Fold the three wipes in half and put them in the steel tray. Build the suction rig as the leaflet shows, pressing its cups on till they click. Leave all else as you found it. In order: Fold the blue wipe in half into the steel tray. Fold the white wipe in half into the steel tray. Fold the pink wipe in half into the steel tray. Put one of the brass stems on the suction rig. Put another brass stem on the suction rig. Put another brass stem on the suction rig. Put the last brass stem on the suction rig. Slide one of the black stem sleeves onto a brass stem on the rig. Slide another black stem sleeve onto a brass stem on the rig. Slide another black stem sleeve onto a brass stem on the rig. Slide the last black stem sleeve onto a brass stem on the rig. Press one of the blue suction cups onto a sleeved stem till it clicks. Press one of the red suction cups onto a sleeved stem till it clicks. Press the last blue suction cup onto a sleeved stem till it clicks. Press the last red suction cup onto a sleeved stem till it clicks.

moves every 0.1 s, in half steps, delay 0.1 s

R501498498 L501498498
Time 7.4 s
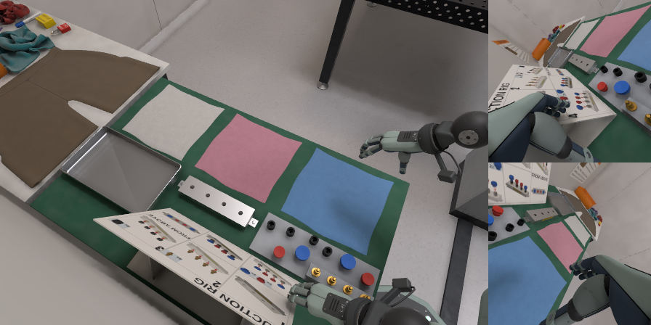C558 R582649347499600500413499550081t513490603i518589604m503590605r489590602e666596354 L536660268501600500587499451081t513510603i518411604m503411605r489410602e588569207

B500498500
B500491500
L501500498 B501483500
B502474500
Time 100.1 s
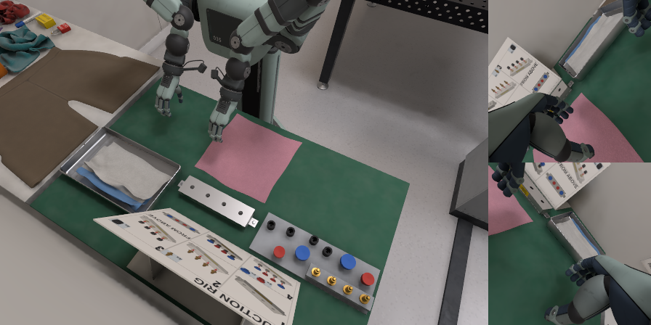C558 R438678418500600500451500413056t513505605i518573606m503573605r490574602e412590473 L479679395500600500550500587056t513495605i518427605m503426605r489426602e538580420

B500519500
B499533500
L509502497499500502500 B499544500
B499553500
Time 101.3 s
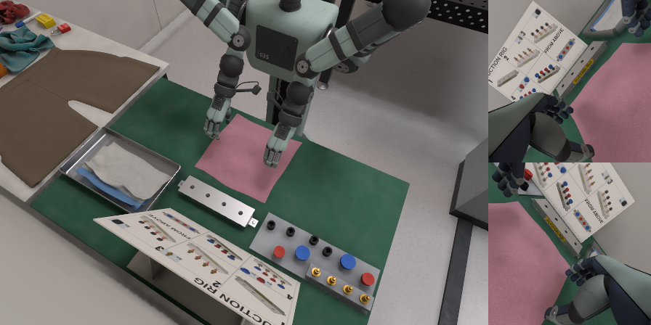C558 R480678394500600500451500413056t513505605i518573606m503573605r490574602e452590450 L521679371499600500550500587056t513495605i518427605m503426605r489426602e578580397

hold
hold
hold
hold
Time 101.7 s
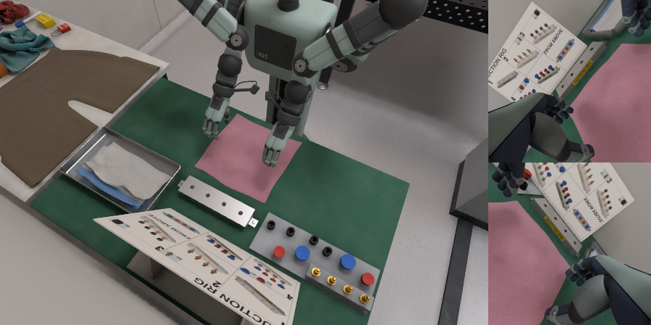C558 R478678395500600500450500413056t513505605i518573606m503573605r490574602e453590450 L519679372500600500550500587056t513495605i518427605m503426605r489426602e578580397

hold
hold
hold
hold
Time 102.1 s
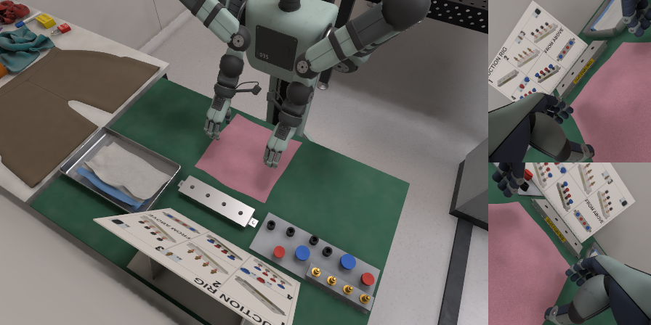C558 R479678394500600500451500413056t513505605i518573606m503573605r490574602e453590449 L520679372500600500550500587056t513495605i518427605m503426605r489426602e579580396

R501506503 L501506503
R501516503 L502516504
R501526503 L501528506
R502534504 L501534506
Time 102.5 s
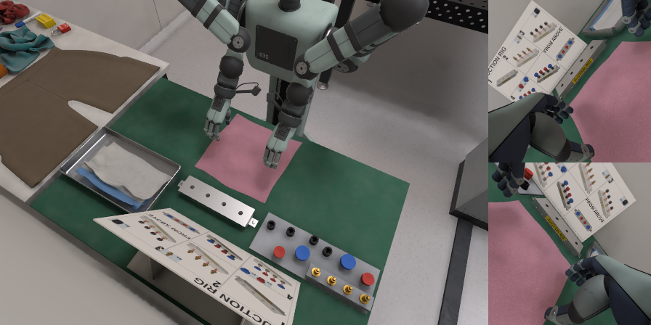C558 R479680394500600500450500413056t513505605i518573606m503573605r490574602e453591449 L520681372500600500550500587056t513495605i518427605m503426605r489426602e578581396

R501536506497500501500 L501536506
R501536506 L501536506
R499532504 L501534506
R501528503 L501530506
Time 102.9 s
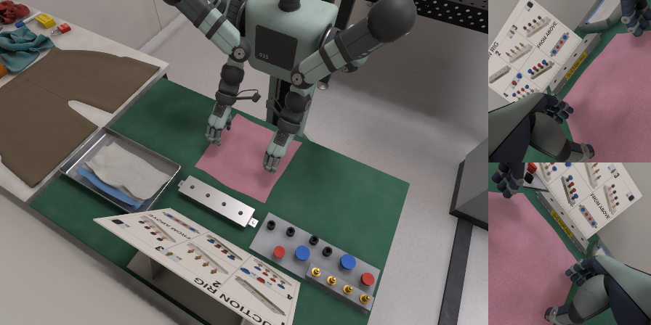C558 R479688395500600499451499413056t513505605i518573606m503573605r490574602e454594444 L520689373500600500550500587056t513495605i518427605m503426605r489426602e572584391

R501520503 L501522506
R501514503 L502514504497500501500
L501506503
R501502503
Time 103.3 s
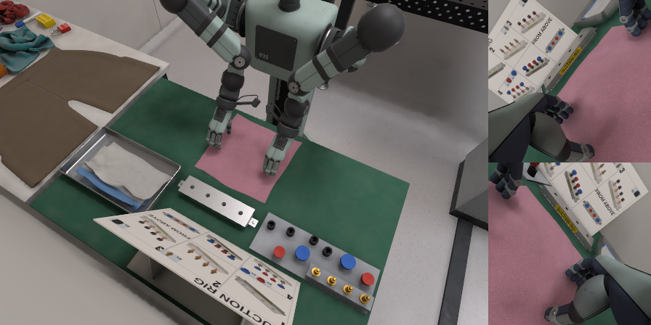C558 R479693395500600499451499413056t513505605i518573606m503573605r490574602e455597441 L520694373500600499550501587056t513495605i518427605m503426605r489426602e567587389

R501500503
hold
hold
R501502503 L501502503
R501506503 L501506503
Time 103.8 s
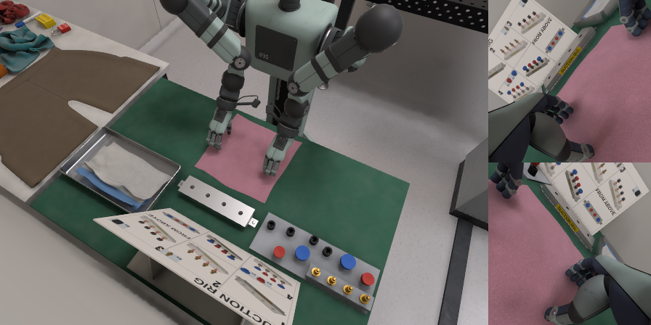C558 R479693395500600499451499413056t513505605i518573606m503573605r490574602e455598441 L520694373500600499550501587056t513495605i518427605m503426605r489426602e567587389

R501508503 L501508503
R499508502 L500508500
R499508502 L500506500
Rt500503500m500499500r500498500 L501508503
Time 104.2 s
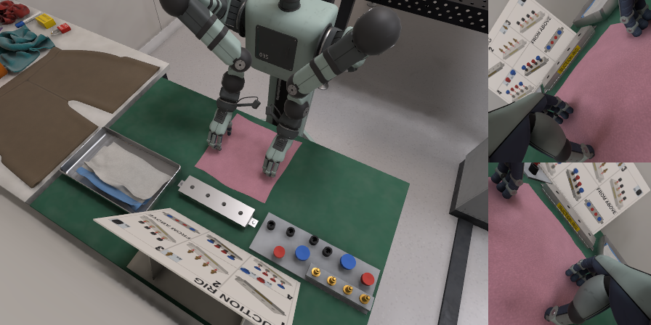C558 R479695395500600499451499413056t513504605i518573606m503573605r490574602e455598440 L520695373499600499550501587057t512496605i518427605m503426605r489426602e566588388

Rt500508500i500497500m500498500r500495500 L501506503
Rt500512500i500495500m500496500
L502504501
R501504503t500510500r500498500
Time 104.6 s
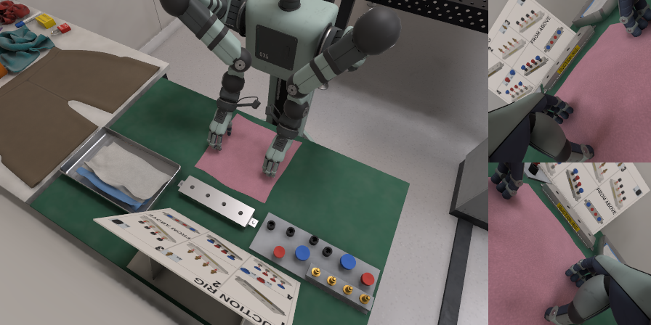C558 R479695395499600498451498413055t513505605i518573606m503573605r490570602e455599440 L520696373500600499550501587056t512495605i518427605m503426605r489426602e566589388

Rt500508500i500497500
Rt500505500r500498500 Lt501499500
Rt500503500r500498500
Rt500502500i500499500m500499500
Rt500501500
Ri500500499
Rt500501500
hold
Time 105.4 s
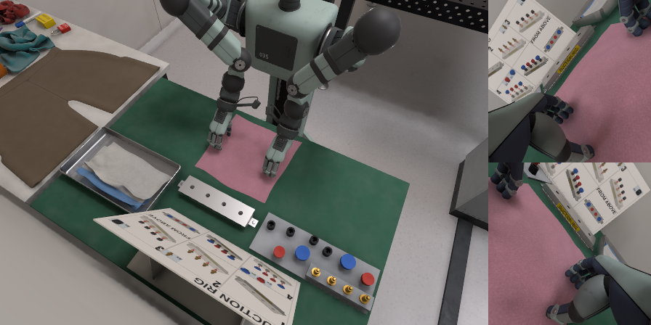C558 R479695395500600499450499413051t512507605i518571605m503571605r490567602e455599440 L520696373500600499550501587056t512495604i518427605m503426605r489426602e566589388

Rt501504499i500498500m500498500r500499500 Lt501497500i500502500m500502500r500501500
Rt501518498i499491500m500494500 L502504501500500500500t500494500i500505500m500505500r500505500
Rt503533492i499482498m500489498 Lt500491500i500509500m500509500r500508500
Rt504542485i499476495m500484497r500497500 Lt500488500i500511500m500511500r500510500
Rt504535485i500478494m500482496r500494500 Lt500499500i500512500m500512500r500511500
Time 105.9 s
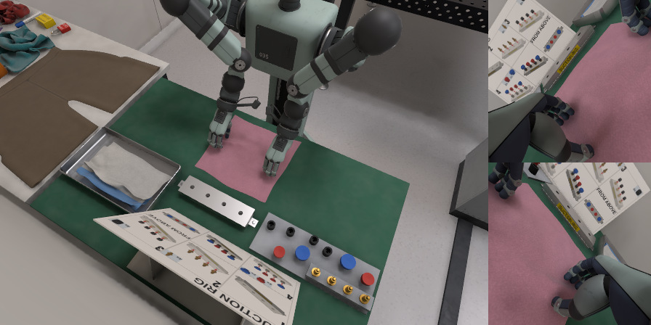C558 R479695395499600499451499413023t514527602i517559604m503566604r490566602e455599440 L520696373500600499550501587051t513495604i518433605m503430605r489432603e566589388

Rt502520490i500484495m501485497r500491500 L501506503i500512500m500512500r500512500
R500502500t501512495i500485495m501488498r500489500 L501504503m500513500r500511500
Rt501512494i499483494m500492499r500491500 Lm500501499r500506500
R501504503t502514492i499482493m500492498r500492500 Lt501491500i500505499m500503499r500504499
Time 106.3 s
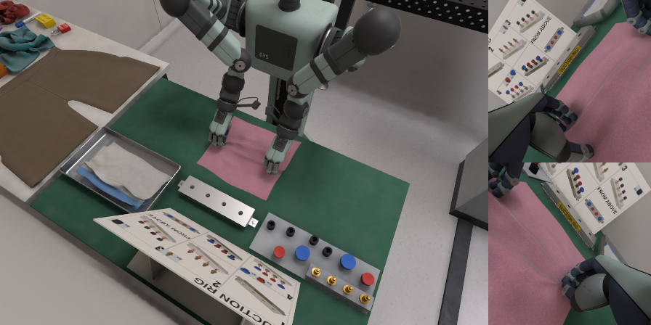C558 R479695395499600499451499413000t515543596i517551603m504550602r490556602e455599439 L520695373499600499550501587039t512494604i518445606m503440606r489445603e566588388

Rt502515492m500493499r500494500 L502506504t502474496i499513496m500507497r500503500
R498504503t502512494i501483494r500495500 Lt503459489i499521491m501512496
Rt502509496i503485495m500495499 Lt504455485i499522490m501513496r500503500
Rt501505498i503487496m500496499r500497500 Lt504467485i499516492m500512496r500505500
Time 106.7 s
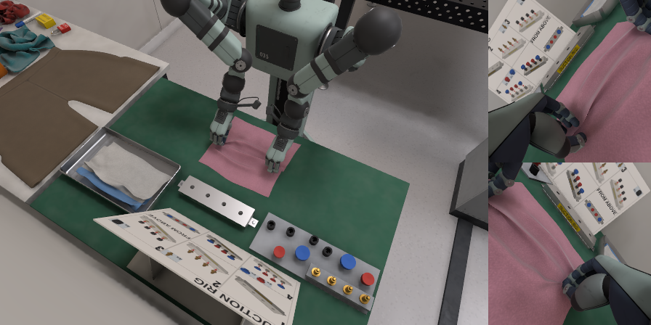C558 R480695395499600498451498413000t514544597i514551604m503547603r490549602e456599439 L521696374500600499550501587015t513478603i517456602m503446604r489448602e566589388

Rt499500501i502490497m500499500r500497500 Lt503480490i499515494m500510498r500507500
Rt498497503i500493499m500501502 Li499517494m500508499r500508500
Rt498494504i500495499m500502502 Lt504484493i498515494r500507499
Rt497493504m500502502r500499500 Lt504488495i498513495m500506499r500507499
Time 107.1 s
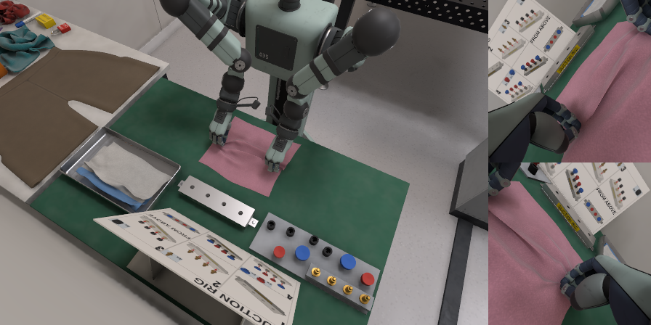C558 R479695395499600498450498413000t516542600i517550605m503545603r490545602e455599440 L520696373500600499550501587000t511464600i517461603m504455602r489456603e566589387

Rt498494503i500497500r500498500 Lt504493498i499510497m500504500
Rt498494502i500498500 Lt503497500i499507498m500503501
Ri500499500 Lt503499501i499505498
Rt499496501r500499500 Lt502506503i501484502m500489502r500488500
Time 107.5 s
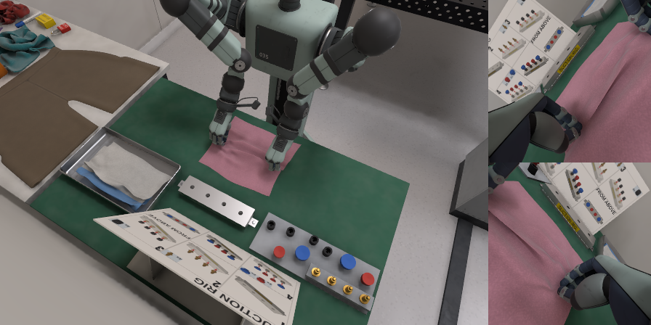C558 R479695395499600498450498413000t514536603i517549605m503546605r490544602e455599440 L520696373499600499550501587000t510468602i517463604m504458603r489461602e566589388

Li500480502m500487502
Rt499497501 Lt503504502i500477502m500485503r500488501
Rt499497501i500499500 Lt503504502i500479500r501494500
Rt499497501 Lt503505502i500487499m500495501
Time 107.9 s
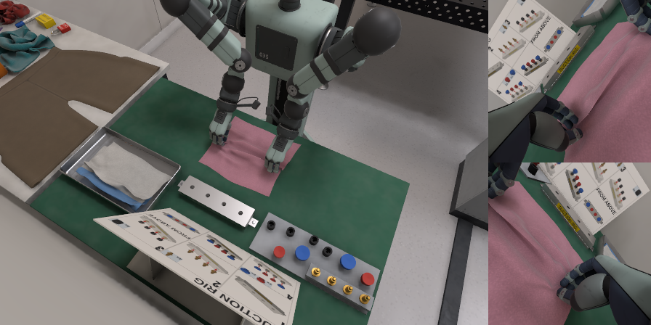C558 R479695395499600498450498413002t513534603i517549605m503546605r490543602e455599440 L520696373500600499550501587010t511470604i517447605m504448605r489449602e566589388

Lt503506502
Lt503506501i500505501
Lt503507501i500510502m500499501
Rt500503499i500497499m500499500 Lt504507501
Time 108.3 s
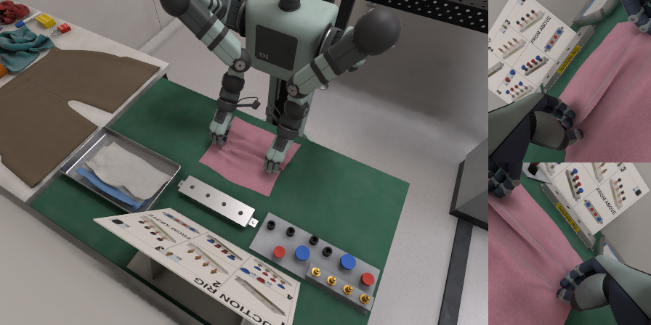C558 R479695395499600498450498413002t513533604i517549605m503546605r490543602e455599440 L520696373500600499550501587015t511470604i517440605m504445605r490448602e566589388

Rt501510497i500493498m500497499 Li500506500m500500501
R501504506t502516493i500489496m500495498 L501504506i501506499m500501500
L501504506503500499500i501506499
Rt501511495r500499500 Li500506499m499502500
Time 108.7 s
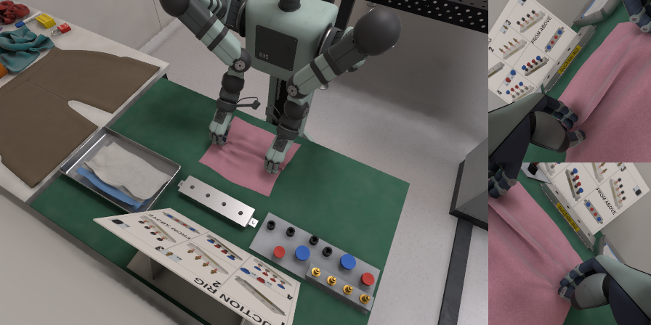C558 R479695395499600498450498413000t514538602i518548605m503545604r490543602e455599440 L520695373499600499550501587015t513474604i518447606m504446606r490448602e566589388

Rt500507497i499491497m500497499 Li500502500
Rt500504498i499492497 Li500499500
Rt500503499i499493498m501498499 L503504507m500503500
Rt500502500
Rt500501500i500494498 Lm501504499
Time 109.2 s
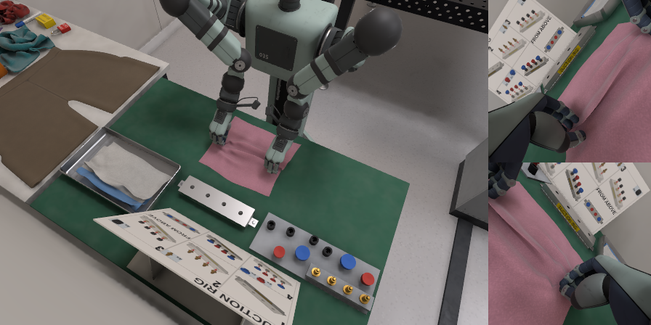C558 R479695395499600498450498413000t514540601i518548605m503544604r490542602e455599440 L520695373499600499550501587015t514475605i518449605m503446606r490448602e567589388

Rt499500500i500495498 Lt501502501
Rt499499501i500496499m500499500 Lt500501501
Rt499497501i500497499 Lm500503499
Lt499502501m499500500
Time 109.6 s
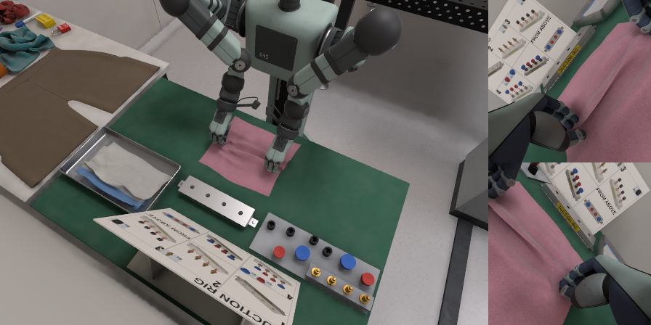C558 R479695395499600498450498413000t514540602i518547605m504545605r490542602e455599440 L520695373499600499550501587012t514473605i518449605m504450605r490448602e567588388

Rt499496501i500497499r500499500 Lm500499500
hold
Ri500498499m499500500 Lt499503500
Lt498503500m500499500
Rt499499501i499497499
R502500504t499500500 L501500503
R502494504503500499500t499501500i499496499 L501492503
R501484503t499500500 L502484501
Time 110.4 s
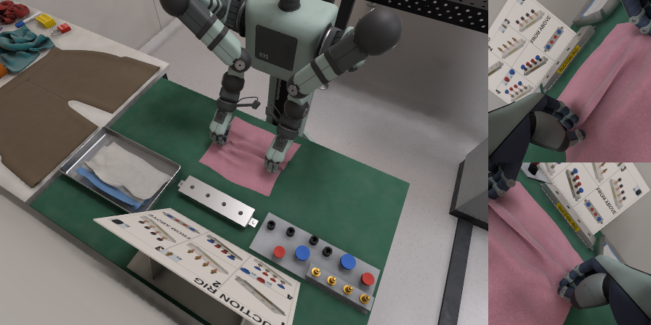C558 R479695395500600499450499413000t514537603i517547605m503544605r490541602e455598440 L520695373499600500550500587012t513473605i518449605m503448605r490448602e567588388

R499476502t499499501i500499500 L501476503t499499500
R501474503t500498501 L501472506t500498500
R501476503t499495502i501501501m500503501r500507500 L501476503
Rt500496501 L499488502501498498500
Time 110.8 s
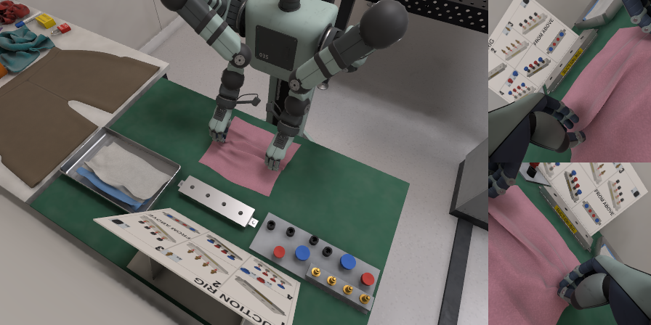C558 R479691395500600500450500413000t513535603i517546605m503544605r490541602e455596442 L520691373500600500550500587013t512474605i518449605m503448605r490448602e570585390

hold
Rt500499500 L500500500500500500500
hold
hold
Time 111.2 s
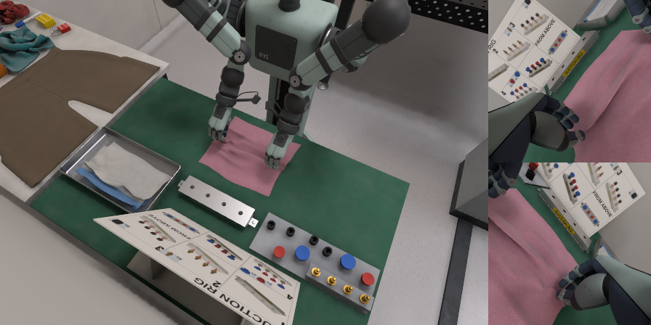C558 R479689395500600500450500413003t513532604i518547606m503547606r490548602e455595443 L520690373500600500549500587012t512473605i518449605m503448605r490448602e570584391

R501498503502500501500
hold
hold
hold
